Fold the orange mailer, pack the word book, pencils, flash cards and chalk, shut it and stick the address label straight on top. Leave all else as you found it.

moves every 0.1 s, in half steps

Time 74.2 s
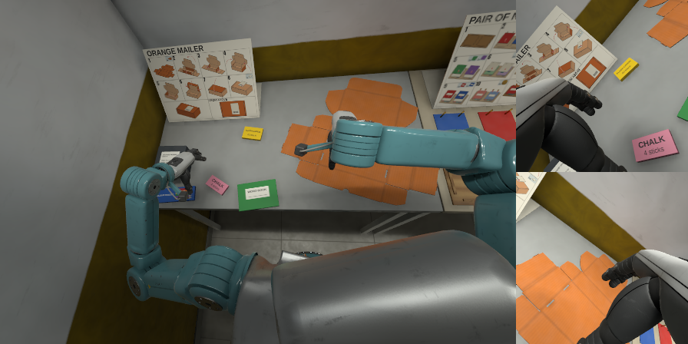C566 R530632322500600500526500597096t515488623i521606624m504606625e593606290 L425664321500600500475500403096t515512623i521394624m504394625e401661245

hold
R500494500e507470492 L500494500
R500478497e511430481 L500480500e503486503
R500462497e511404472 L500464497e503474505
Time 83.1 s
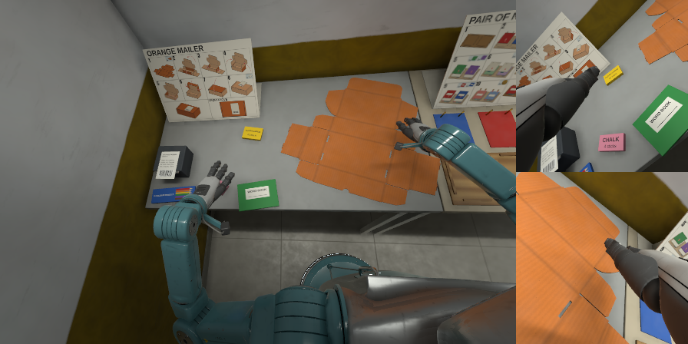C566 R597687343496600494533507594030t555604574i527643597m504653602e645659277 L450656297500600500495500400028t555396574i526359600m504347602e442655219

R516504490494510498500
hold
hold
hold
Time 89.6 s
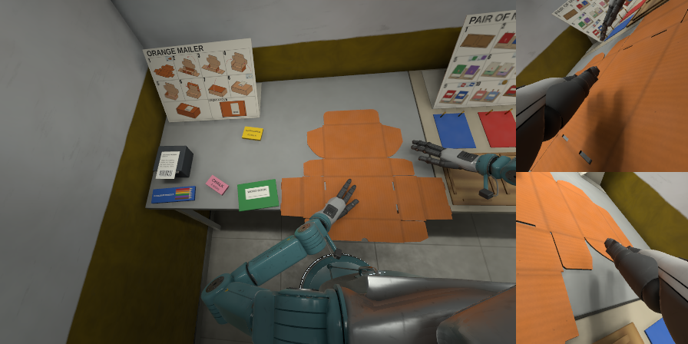C566 R625705331485598508437484576029t555604574i527643597m505653602e685643251 L539708297519595523441530425030t555396574i527356597m504345601e452667232

R540506527512464508500 L526512473514524493500
R537506527512464508500 L512506486
R535506527512462508500
R530506526512462508500 L500500500500500500500
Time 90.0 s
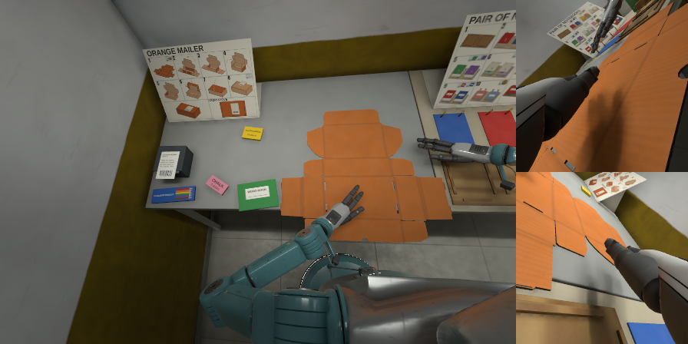C566 R633706337477597512421474555029t555604574i527643597m505653602e682646254 L542709294523594525436534431030t555396574i527356597m504346601e452667231

R530504526512462508500
R529502528510462506500
R521502521509472505500
R509500511503486503500
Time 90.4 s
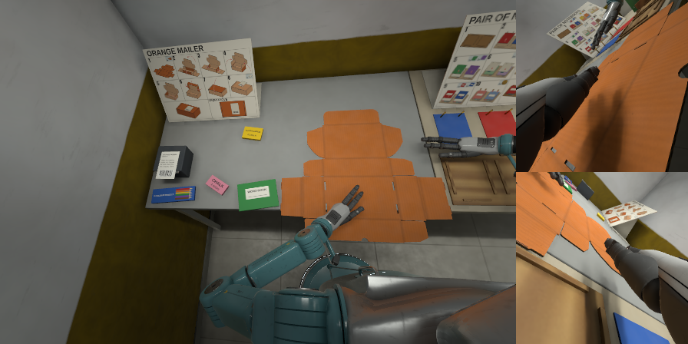C566 R638707342469594512412467534029t555604574i527643597m505653602e674649263 L542709294523594525436534431030t555396574i527356597m504346601e452667231

hold
hold
hold
Le495496509
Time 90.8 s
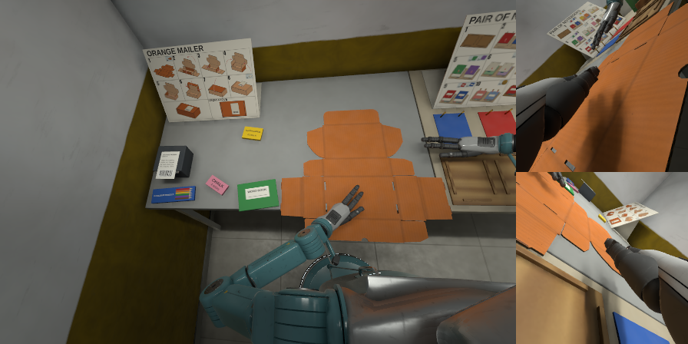C566 R638707342469594511412467533029t555604574i527643597m505653602e673649264 L542709294523594525436534431030t555396574i527356597m504346601e452667231

Le486488525
Le480478541
Le481474547
L499500502e482472548
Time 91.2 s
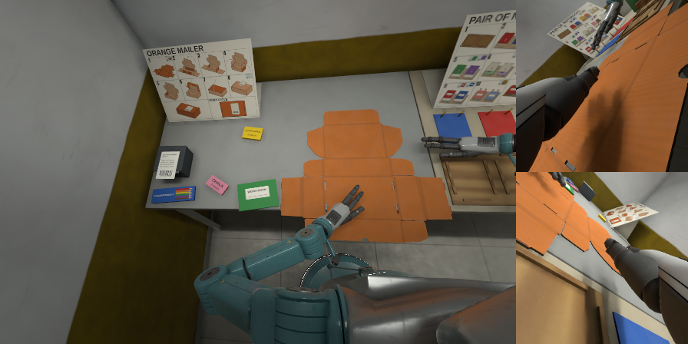C566 R638707342469594511412467534029t555604574i527643597m505653602e673649264 L542709294523594525436534431030t555396574i527356597m504346601e448663238

Le485472548
Le488472548
Le491474547
Le493474544
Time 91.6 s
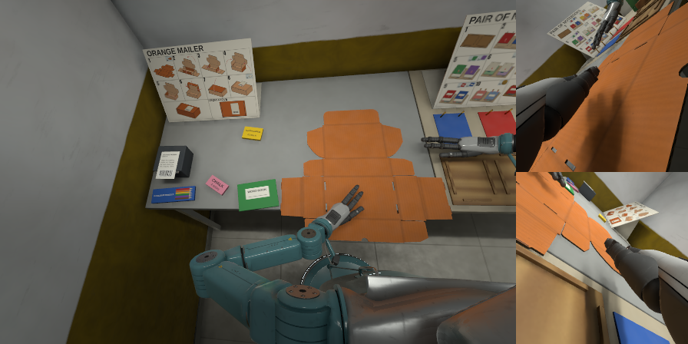C566 R638707342469594511412467534029t555604574i527643597m505653602e673649264 L542709294523594525436534431030t555396574i527356597m504346601e446657248

hold
hold
hold
hold
R501530493 L512534489511500491500
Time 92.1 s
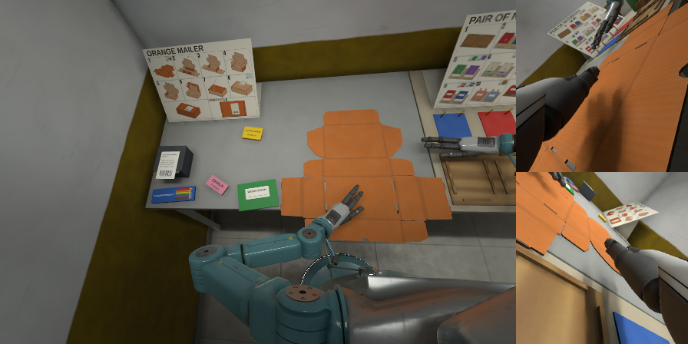C566 R638707342469594511412467534029t555604574i527643597m505653602e673649264 L542709294523594525436534431030t555396574i527356597m504346601e445655251

R499556486500502500500 L520564477520502483500e521550439
R498544487 L514562481523502486500e524546439
R500514497 L505538497524502494500e521532452
L502520507525500498500e521526457
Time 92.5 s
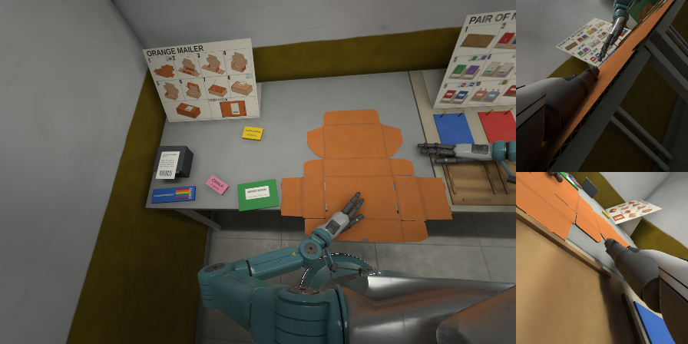C566 R638714340469594512412467534029t555604574i527643597m505653602e671652264 L545720292532587539439550438030t555396574i527356597m504346601e450664240

R500502500 L501512511530500499500t499500500e521524460
L500508513535500499500e522524466
L500508513535500499500t499500500e520520480
L501508514535500499500i499500500
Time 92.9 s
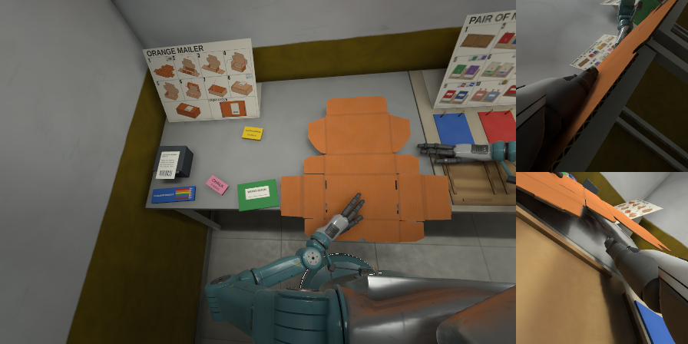C566 R638715340469594512412467534029t555604574i527643597m505653602e671653264 L545721295533575557440564451030t554396574i527356596m504346601e454668233

R493498502 L502506513533500499500t501500501m500501500
R462500504 L501504508521500500500
R427500505 Lt500500501i500501500
R407500507 Lt502501500i500501500
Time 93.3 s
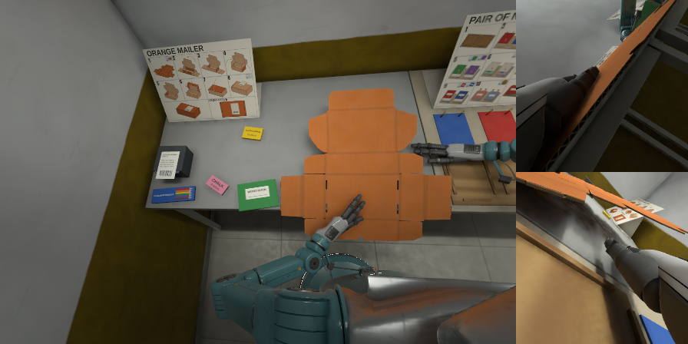C566 R630715341469595512412467534029t555604574i527643597m505653602e670654264 L546721297534565568441571462028t555396574i526356597m504348604e456670234

R404500507e484508510 L499502504t502501500
R404500507e480506514 Lm501499497
R406500508e474508517 L499502502499500502500m500499497
R406500508 L501496496486500498500m500498496
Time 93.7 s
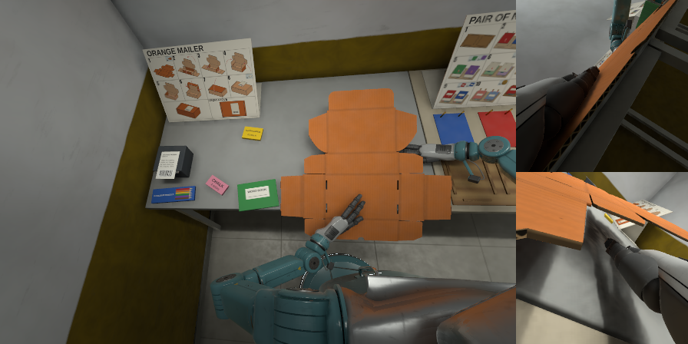C566 R610715342470595512412468534029t555604574i527643597m505653602e665656267 L545721297534565568441571462028t555396574i526357596m505348604e456670234

R413500506 L505488488471500496500t502501501m500498496
R445498505 L507480485464500496500m500497495
R480498501 L507476485464500496500m500497496
L509474492464500498500t499499500
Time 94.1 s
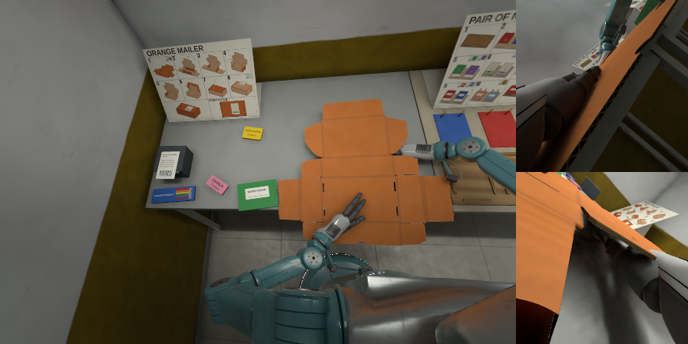C566 R598714343470595512412467534029t555604574i527643597m505653602e660657269 L547718294536578551443562446030t557397575i526357596m504348604e453668232

L512470508466500502500
L515470529468500512500
L516476540472502520500t496498500
L512498532475502523500t495498500
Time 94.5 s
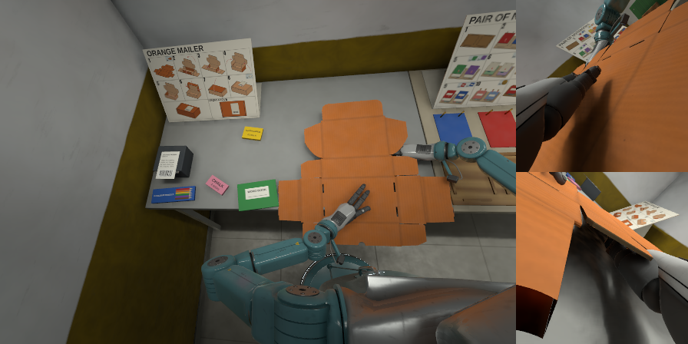C566 R598714343469594512412467534029t555604574i527643597m505653602e661657269 L550712298529590532439544434029t556396575i526357596m504348604e451663248

R500500503t499500500 L507520517479500519500m500499498
R496500517 L502536507484500513500t499500500
R494496529 L500542503488500511500t501501500m500504504
R497478513t501500500i500501499 L498534499491500508500t503501500i501499500m501505505
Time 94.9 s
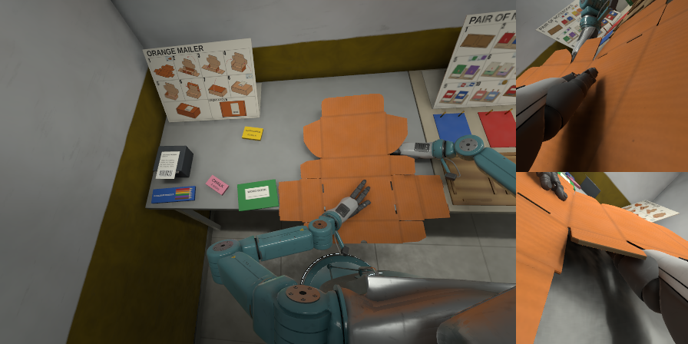C566 R597715345469595512412467534029t554604574i527643598m505653602e657657272 L550716300522595524435532431030t553395575i526356595m503344598e455663255

R497460485 L498524496i502500500m503504503
R499458462t500501499i500501499 Li502501502m503506505
R497468452500500500500e550482472 Li501503504m503506505
R495480448 Lt501500500m502505504
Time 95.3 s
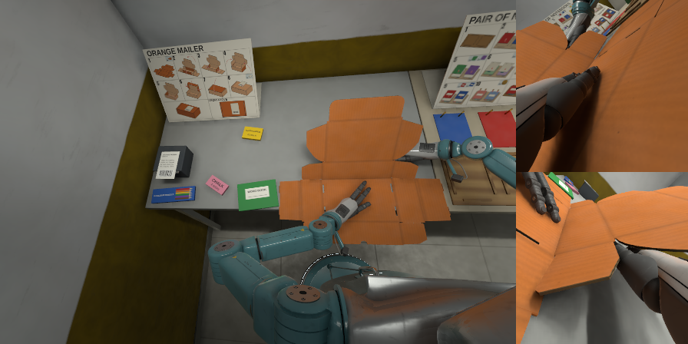C566 R597708340470594512412467535029t552605575i527644596m505653602e665654268 L551718300521595523434531431033t556396575i528353593m505343597e455664255

R496490446i500499500 Lm501506505
R496500446t504500499 Lt501500500i499504505m500506506
R496510446t505499499 Lm500506507
R498518453t508498499 Li498505506
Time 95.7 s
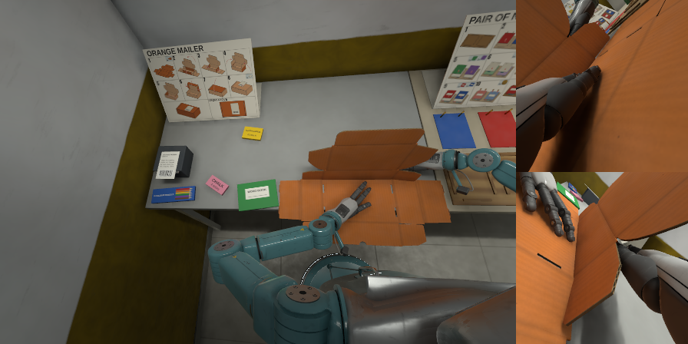C566 R596706330469594512412467535027t552606574i527643597m505653602e672653262 L551718300521595523434531432033t557397575i528354593m506344597e455664255

R500526457t505498500 Lt501500500m499506508
R500528466t506497500 Lt499499500i498506507m499507509
R499528473t505497501 Li498506507
R500522482t507496501 Li498507507m499507509
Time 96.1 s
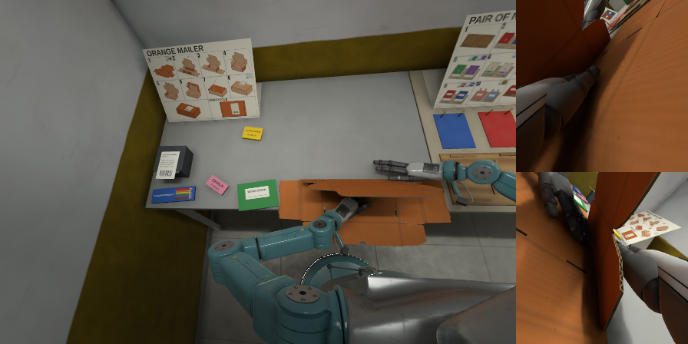C566 R595710323469594512412467535028t554605573i527643596m505653602e674654257 L551718300522595523434532432031t556396574i527355595m505345598e455664255

Rt506497502 Li498507508m499507509
Rt507497502 Li498507508m499508509
Li498507508
Rt504497502 Lm499508509
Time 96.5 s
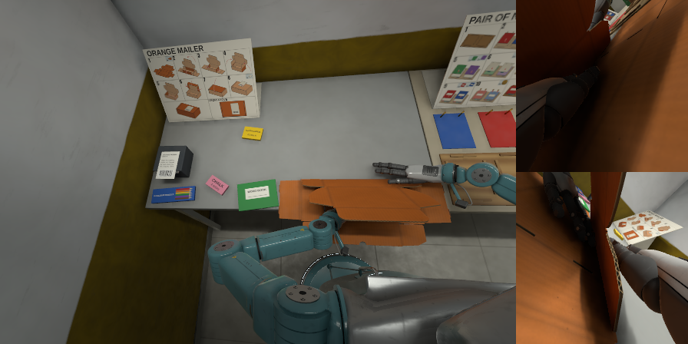C566 R595711322469594512412467535029t556604574i527643596m505653602e674654257 L551717300522595524434532432030t555396574i527356596m505345600e455664255

Rt504497502 Li498507507
Lm499508509
Li498507507
Rt504498501
Li498507507m499508509
hold
R503506503 Lm499509509
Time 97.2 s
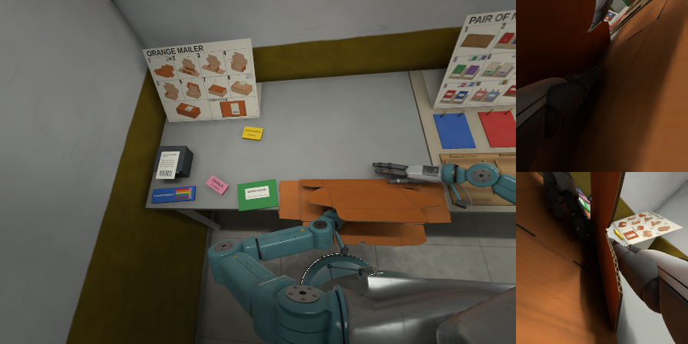C566 R595711322469594512412467535029t556604574i527643596m505653602e674654257 L551717300522595524434532432030t555396574i526357597m504346601e455664255

R504496511t503498501 Li499507507m499508508
R504486522
R504482535t502498501 Li499507507m500509509
R503484539
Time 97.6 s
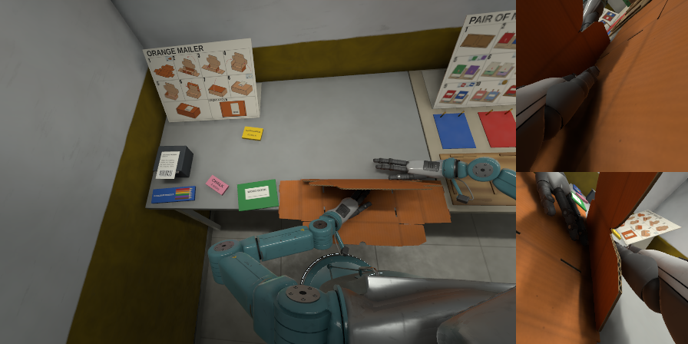C566 R596708327469594512412467535030t557603575i527643596m505653602e673653259 L551717300522595524434533432029t555396574i526357597m504346601e455664255

R503490545
R502496549t502499500
R503504555e470500535 Li499507507
R503514555t501500499
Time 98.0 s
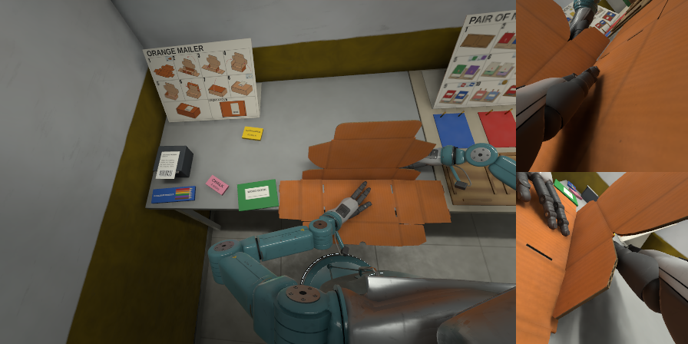C566 R596707337469594512412467534032t559602575i527643596m505653602e668654266 L551717300522595524434533432029t555396574i527357597m504346601e455664255

R502524552t497502499
R510528546 L494518498i499507508
R546520526 L494506498m500509510e503492518
R584506509 L494492500491498508500i499506507
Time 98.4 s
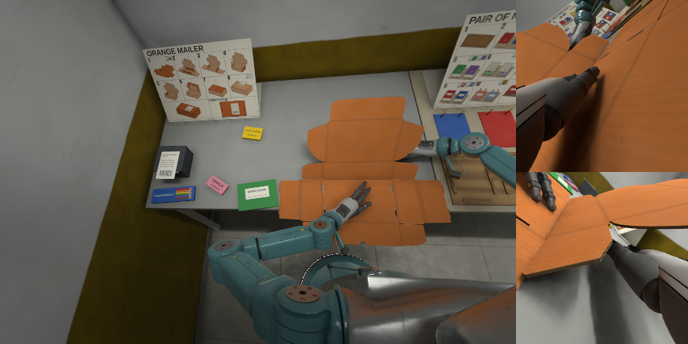C566 R600711345469594512412467534030t556603574i527643596m505653602e661655271 L551717300522595524434532432028t555396574i527358598m505347602e455663256

R606500499 L499468510492506512500
R606498497 L501448520497516516500i499506506m499508507
R601500490502500501500 L506444529500524518500i500498498m499501500
R595498476502500504500e536488473 L509452532501530520500i500496496m500495494
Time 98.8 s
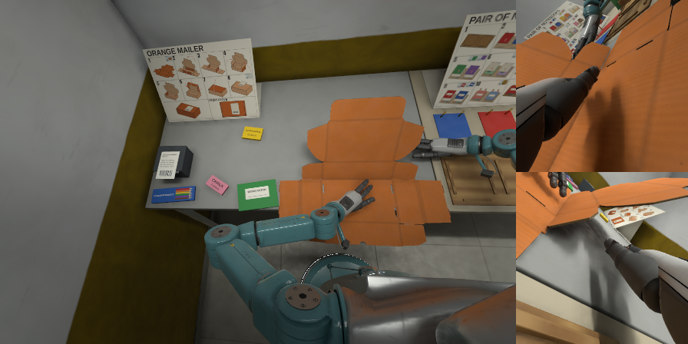C566 R622711345469594513412466534030t556603574i527643596m505653602e667654266 L551708304514597521425524439021t555396574i526363605m504356611e454656266

R570494447503502508500 L514456533503532518500i501495495m500491491
R542490420507506514500 L511458536503532518500i501496495
R524488405507506517500 L510460535504532520500
R520488401507504519500 L510460535504532520500
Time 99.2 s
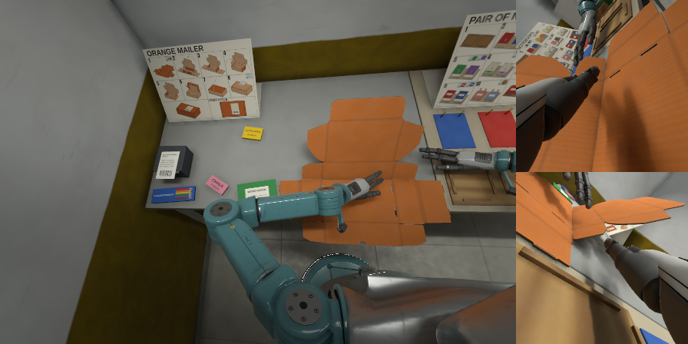C566 R633709332463591517416459535030t556603574i527643596m505653602e679653250 L553700310507597521411516457028t556396574i527358599m504347603e457645280

R517490401507504519500e544484403 L512460535503532518500e524432558
R516490402507504519500e537478408 L511462533503530518500
R510498400507504517500e523484409 L506476521502518513500
R500508397504502514500e509498407 L502492507
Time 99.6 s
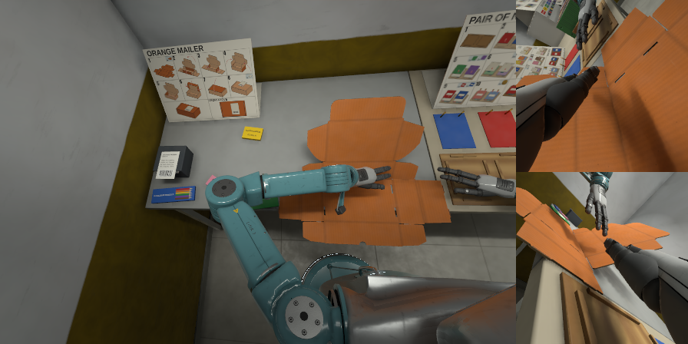C566 R636707312452584523423446535030t556603574i527643596m505653602e687649229 L555692317499597524403504478029t555396574i527357597m504347602e462632290

R490516396504500511500e495512405
R487522396503500508500e482518405
R488524397502500507500e478514407
R489524403502500507500e476508418
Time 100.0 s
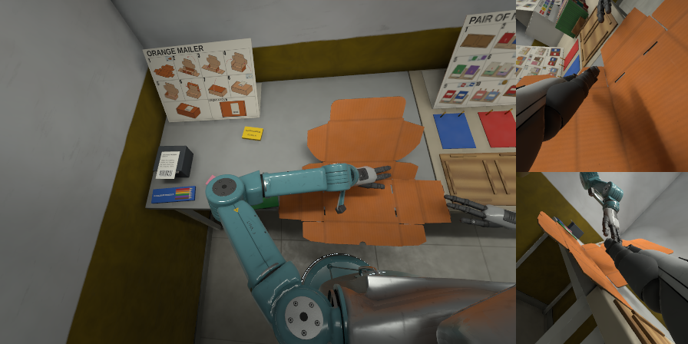C566 R634710287446580526428440534030t556603574i527643596m505653602e685651209 L555691317498597524402503479029t555396574i527357597m504347602e462632290

R493516438e484504449
Re492502482
R498502499
hold
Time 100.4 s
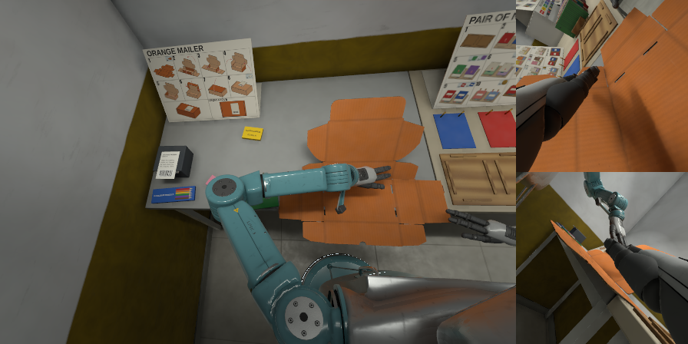C566 R632712280444578527429438533030t556603574i527643596m505653602e682652203 L555691317498597524402503479029t555396574i527357597m504347602e462632290

hold
hold
hold
Lt514509503i499501501m500501500
Lt529537517i497506505m500505503
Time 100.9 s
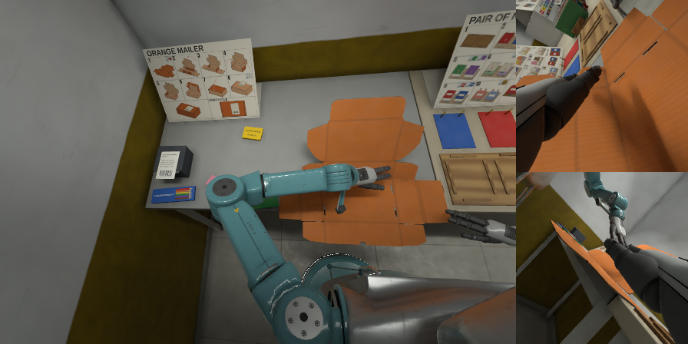C566 R632712279444579527429438534030t556603574i527643596m505653602e682652203 L555692317498597524402503479033t563401576i526358598m504348603e462632290

Lt523570533i495510508m500510505
Lt489596538i495511508m500516505
Lt444601520m500514502
Lt436574502
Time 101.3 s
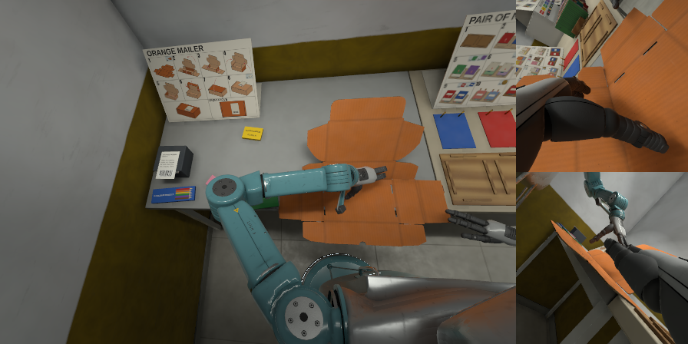C566 R632712279444579527429438534030t556603574i527643596m505653602e682652203 L555692317498597524402503479096t547510618i521369607m504366608e462632290

Lt455537492m500505500
Lt481517491m500503500
Lt493507493
Lt498504495
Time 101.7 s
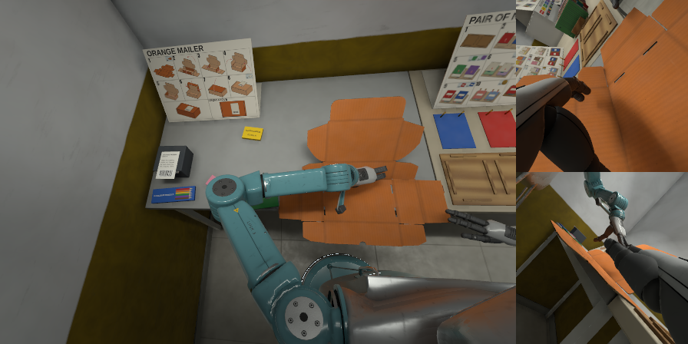C566 R632712279444579527429438534030t556603574i527643596m505653602e682652203 L555692317498597524402503479096t516535608i521370607m504369608e462632290

Re484518488
Re464536477
Re453546475
Re449548480
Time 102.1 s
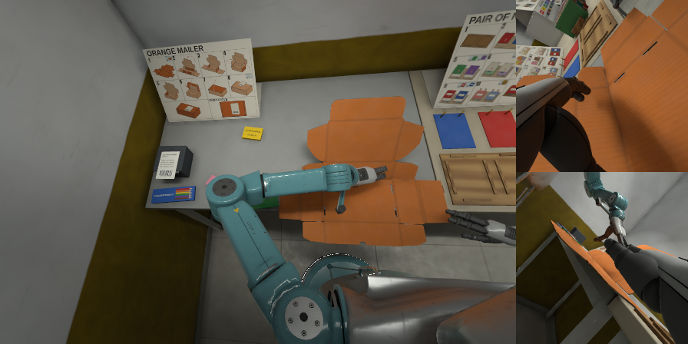C566 R632712279444578527429438533030t556603574i527643596m505653602e676658199 L555692317498597524402503479096t516536606i521370607m504369608e462632290

R500500500e445548484
Re441548489
Re446540495
hold
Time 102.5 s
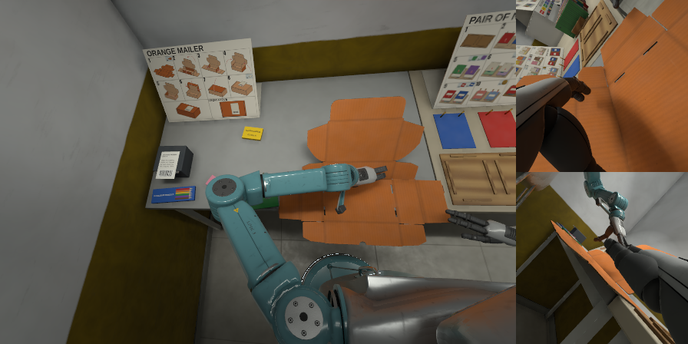C566 R632712279444578527429438534030t556603574i527643596m505653602e664668197 L555691317498597524402503479096t516536606i521370607m504369608e462633290

L500500500
hold
hold
R494516476503500508500 L498500499t499498502i500504503m500503502
R488532453507500514500 L498502496t499492507i500510508m500509507
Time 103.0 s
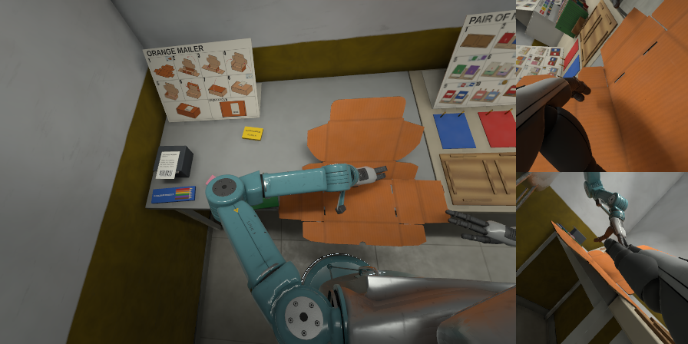C566 R632713278443577527430436533030t556603574i527643596m505653602e662668196 L555691317498597524402503479096t516536607i521370607m504370609e462632290

R484540442508500518500 L498504496t500488509i500513510m500512510
R483540443508500518500 L498504496t500490508i500512509m500512509
R482542447508500518500 L498504499t500493505i500512508m500512508
R480548453508500518500 L498504496t500495503i500512507m500512507
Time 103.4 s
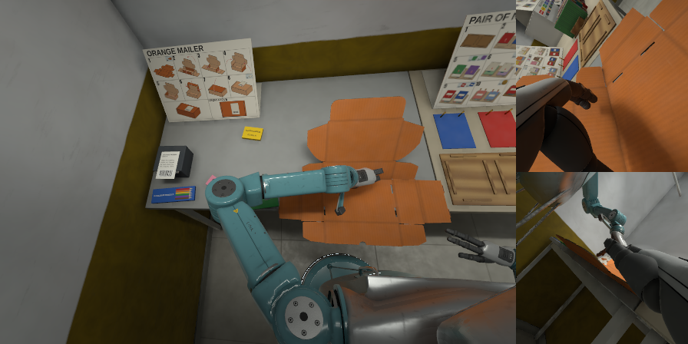C566 R628722266433567532439426529030t556603574i527643596m505653602e655671192 L554692316498597524402503479096t515524616i521385619m504384620e461633289

R476556469507498517500 L498504496t500496502i500512506m500512505
R476562485505498512500 L498504496t500496502i500512504m500512503
R475566492504500511500 L498504499t500494503i500510502m500511501
R471564494504500511500 L497504497t500492505i500509501m500511501
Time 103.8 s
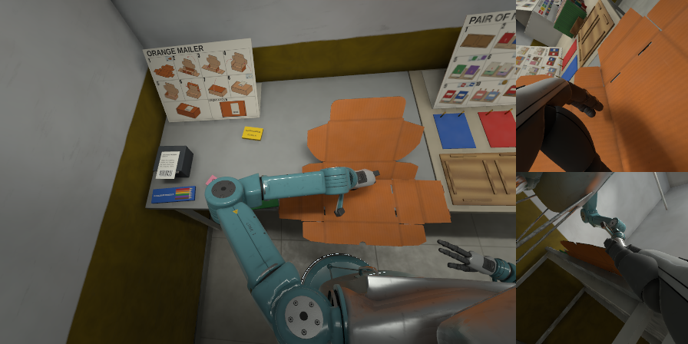C566 R623734261426557535448418525030t556603574i527643596m505653602e649677199 L554693316498597524402503479096t515518620i521401625m504400625e461634289

R460552497503500508500 L498504496t500492504i500510500m500513500
R449538501503500505500 L498504496t500490503i500512500m500512500
R441520501 Lt500489502i500511500m500512500
R434506503 L498502496t500490501i500510500m500505500
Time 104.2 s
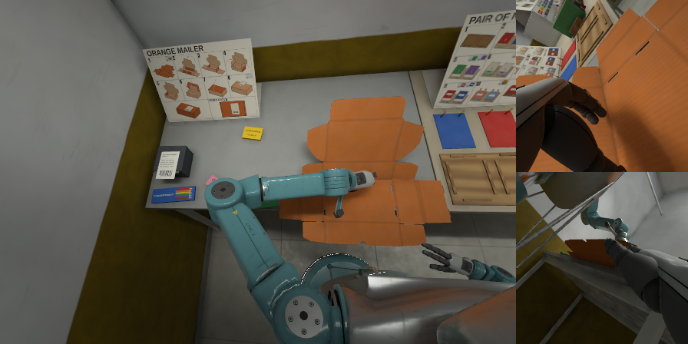C566 R614742261423552537453415522030t556603574i527643596m505653602e643681207 L554694315498597524402503479080t515508624i521413625m504413625e461634288

R431500504 L498504496t500488500i500505500m500505500
R431498506 L498504496t500489500i500503500m500503500
R431498506 L497504497t500489500
R431498506e471502488 L498508496t500501500
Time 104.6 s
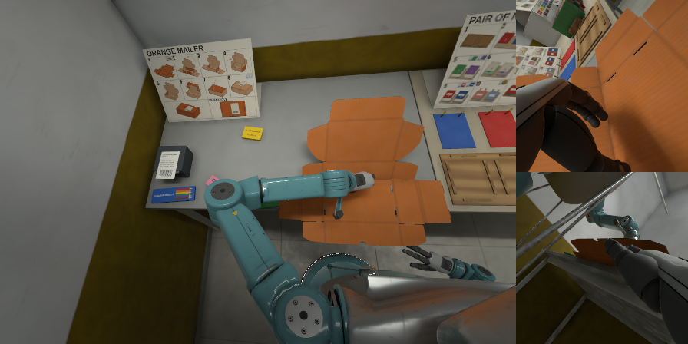C566 R598742263423553537452415523030t556603574i527643596m505653602e635682203 L553694314498597524402503479058t515492625i521420625m505419625e460634288

R431498506e472502489 L500530497t500492500i500507499m500504499
R432498505 L500552500t500499500i500501500m500501500
R432496505 L500552500t500496500
R435494505 L498536499t500496499i501500500m499500500
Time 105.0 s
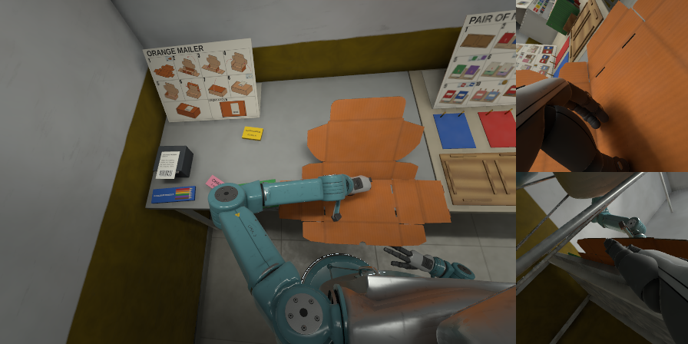C566 R583741264424553537452415522030t556603574i527643596m505653602e628683201 L553702314498597524402504479054t514490625i521422625m505421625e461639287

R460482497e490494481 L497528500t502483498i500509499m500505499
R486466488e514488462 Lt503479498i500511499m500506499
R500458484498498499500e531482452 Lt503480499i500510499m500504500
R505454488497500497500e539478455 Lt503487499i500506499m500500501
